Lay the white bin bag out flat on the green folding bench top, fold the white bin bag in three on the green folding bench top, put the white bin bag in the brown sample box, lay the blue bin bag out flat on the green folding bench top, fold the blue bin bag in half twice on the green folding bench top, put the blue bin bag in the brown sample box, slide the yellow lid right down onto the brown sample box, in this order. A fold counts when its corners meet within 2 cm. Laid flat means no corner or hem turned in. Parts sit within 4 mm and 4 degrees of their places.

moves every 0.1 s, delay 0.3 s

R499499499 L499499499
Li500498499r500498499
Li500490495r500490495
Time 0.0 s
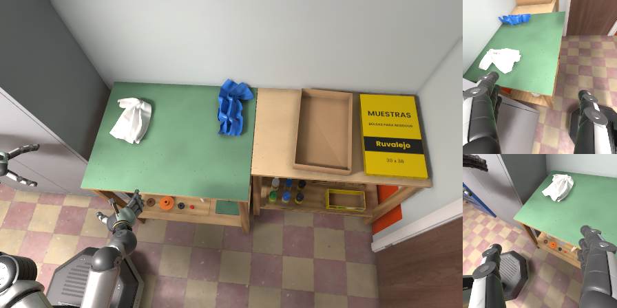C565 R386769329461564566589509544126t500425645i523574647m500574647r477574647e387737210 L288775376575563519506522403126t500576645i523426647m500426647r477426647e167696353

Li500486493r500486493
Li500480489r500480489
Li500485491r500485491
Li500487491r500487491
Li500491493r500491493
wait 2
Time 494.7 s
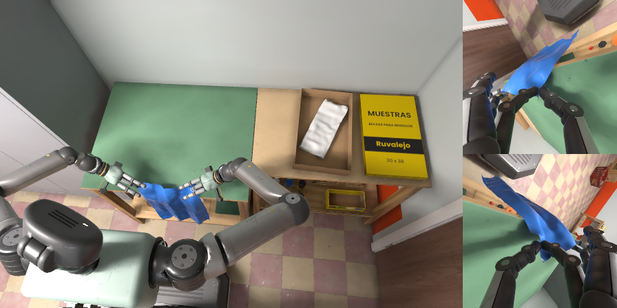C565 R445825364428569496440435454000t500494646i523577645m500508649r477578645e535735312 L377825371569569481451565558000t500507646i523423645m500491648r477422645e277746336

R503500526496508499500 L503500525496493502500
R503500525496508499500 L503500525496493502500
R503500524496507500500 L503500525496492501500
R503500525496507500500 L503499525496492501500
R503500524495508500500 L504499525496493501500
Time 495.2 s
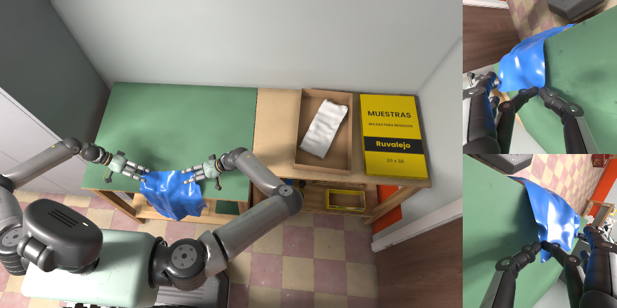C565 R446826378428570500433432471000t500494646i523577645m500508649r477578645e530736319 L379826386570570485441568544000t500507646i523423645m500491648r477422645e284747342

R503500525495508500500 L503500525496493502500
R503500525497507500500 L503501524497493502500
R503499524499505499500 L503500524499494501500
R503500523502503499500 L503500524502497500500
R503499523504502499500 L503499523504499499500
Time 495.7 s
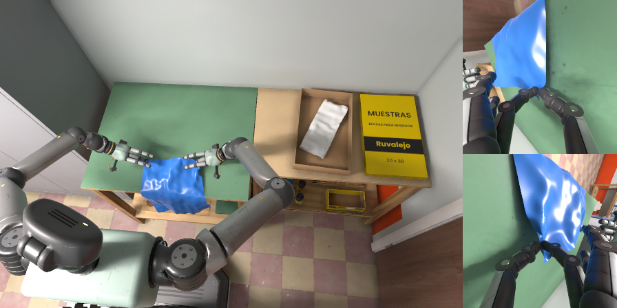C565 R448827393429570504430430487000t500494646i523577645m500508649r477578645e525738326 L380826400570570488435570529000t500506646i523423645m500491648r477422645e292748349

R503500522505501499500 L503500522505499499500
R503499523506500499500 L503500522506499500500
R502500522506500499500 L502500522506500500500
R503500523506500499500 L503499523506500499500
R503500522506500499500 L503499522506499499500
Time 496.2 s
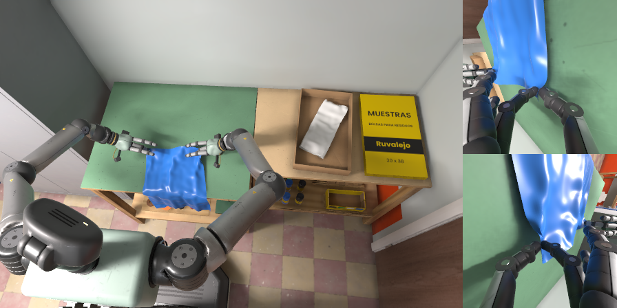C565 R449827407430571510429431488000t500494646i523577645m500508649r477578645e519739332 L382827414571570495433569528000t500506646i523423645m500491648r477422645e299748354

R502499523506501499500 L503500522506499500500
R503499522506501499500 L503500522506500500500
R503500522507500499500 L503499522506500499500
R502500522507500499500 L503500522507500499500
R502500521507500499500 L502500521507500500500
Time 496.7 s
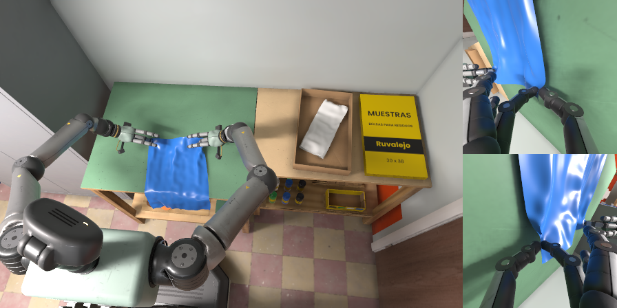C565 R451828420431570518428434481000t500494646i523577645m500508649r477578645e512740337 L383827427571570503434566534000t500507646i523423645m500491648r477422645e307748358

R503500520507500499500 L502500520507500500500
R502500520507501499500 L503500519508499499500
R502500519508501499500 L503500519508499499500
R502500519508500499500 L502500519508500499500
R503500520508500499500 L502500520508500499500
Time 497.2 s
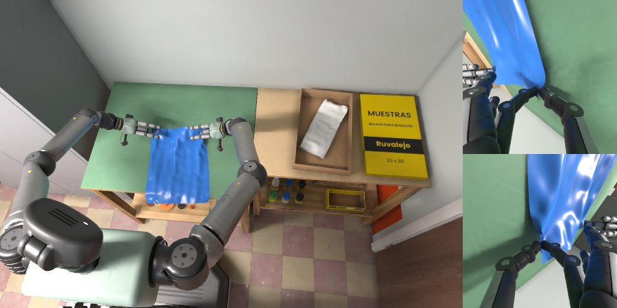C565 R452828433432568526427438472000t500494646i523577645m500508649r477578645e504742342 L385828440572568511435562543000t500507646i523423645m500491648r477422645e317747363

R502500520508500499500 L503501520507499499500e534503505
R502501518507501499500 L503500518507499499500e536504504
R502501515506501499500e472510509 L502500515507500500500e536506501
R501499510505500499500e475509507 L501499510505500500500e528507499
R500498505503500500500e480507505 L501498505503500500500
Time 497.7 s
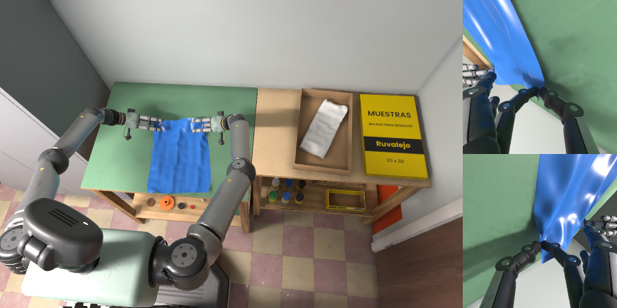C565 R454829445433565536426443464000t500494646i523577645m500508649r477578645e495746346 L386829452574565520436557551000t500507646i523423645m500491648r477422645e329748365

R500498501502501500500e487505503 L500498500502499500500
Re492504501
Re494503501
Re494502501
Re494502501
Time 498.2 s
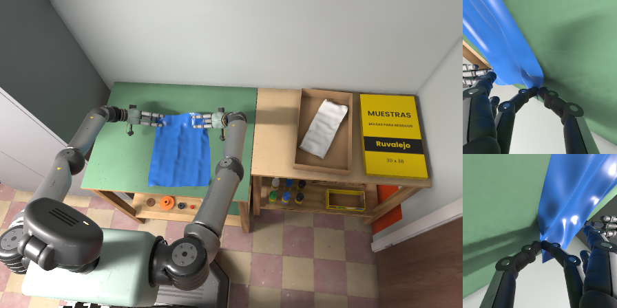C565 R454829452433562541426447460000t500494646i523577645m500508649r477578645e486749349 L387829459574563525436553555000t500507646i523423645m500491648r477422645e341750365

Re494502501
Re494502501
Re494502502
Re494503501
hold
